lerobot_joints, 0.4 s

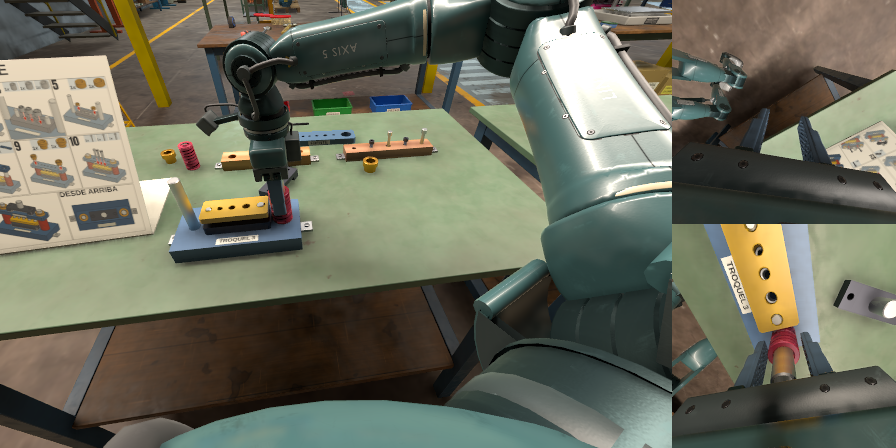R joints 117 34 -117 94 -68 79 -14, 484 -168 76, -1 -1 -100, 92 -40 0, 45. L joints 137 65 -107 99 113 -113 -35, 389 360 238, 0 0 -100, 94 34 0, 40. Torso joints 298. Base. Head -32 43. Camera 100 -44 381, 62 -39 -68, -53 -85 0
{"right_j1.pos": 117.3, "right_j2.pos": 34.4, "right_j3.pos": -116.9, "right_j4.pos": 94.3, "right_j5.pos": -68.2, "right_j6.pos": 79.1, "right_j7.pos": -14.2, "right_grip.pos": 41, "left_j1.pos": 136.5, "left_j2.pos": 65.4, "left_j3.pos": -106.8, "left_j4.pos": 98.9, "left_j5.pos": 113.2, "left_j6.pos": -112.7, "left_j7.pos": -34.6, "left_grip.pos": 36, "t1.pos": 297.5, "forward.pos": 0.0, "left.pos": 0.0, "turn_left.pos": 0.0, "pan.pos": -32.0, "tilt.pos": 43.0}

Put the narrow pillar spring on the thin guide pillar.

{"right_j1.pos": 117.3, "right_j2.pos": 34.2, "right_j3.pos": -116.7, "right_j4.pos": 93.8, "right_j5.pos": -68.0, "right_j6.pos": 79.5, "right_j7.pos": -14.4, "right_grip.pos": 41, "left_j1.pos": 136.5, "left_j2.pos": 65.4, "left_j3.pos": -106.8, "left_j4.pos": 98.9, "left_j5.pos": 113.2, "left_j6.pos": -112.7, "left_j7.pos": -34.6, "left_grip.pos": 36, "t1.pos": 297.6, "forward.pos": 0.1, "left.pos": 0.0, "turn_left.pos": 0.0, "pan.pos": -32.0, "tilt.pos": 43.0}
